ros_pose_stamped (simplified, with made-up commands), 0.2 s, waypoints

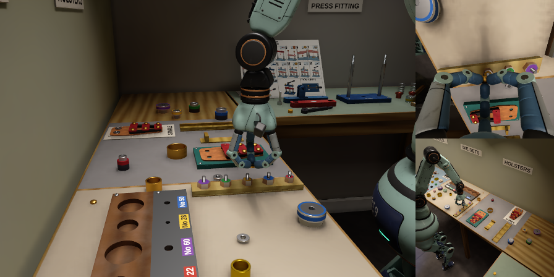R 331 -48 64, 0 0 -100, 92 -39 0, 8, tips 0 -13 132, 11 6 131, -10 6 131. Base. Camera 336 659 379, 12 -93 -33, -99 -13 0
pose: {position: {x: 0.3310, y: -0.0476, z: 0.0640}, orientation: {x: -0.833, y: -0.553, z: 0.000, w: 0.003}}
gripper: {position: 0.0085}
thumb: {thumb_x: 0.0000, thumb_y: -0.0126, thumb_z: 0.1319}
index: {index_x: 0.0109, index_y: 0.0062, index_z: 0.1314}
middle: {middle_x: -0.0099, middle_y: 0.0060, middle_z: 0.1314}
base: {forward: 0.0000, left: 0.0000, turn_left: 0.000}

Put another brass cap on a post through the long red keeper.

pose: {position: {x: 0.3493, y: -0.0975, z: 0.0635}, orientation: {x: -0.833, y: -0.553, z: 0.002, w: -0.002}}
gripper: {position: 0.0000}
thumb: {thumb_x: 0.0000, thumb_y: -0.0061, thumb_z: 0.1274}
index: {index_x: 0.0024, index_y: 0.0008, index_z: 0.1249}
middle: {middle_x: -0.0014, middle_y: 0.0010, middle_z: 0.1250}
base: {forward: -0.0001, left: -0.0002, turn_left: 0.000}
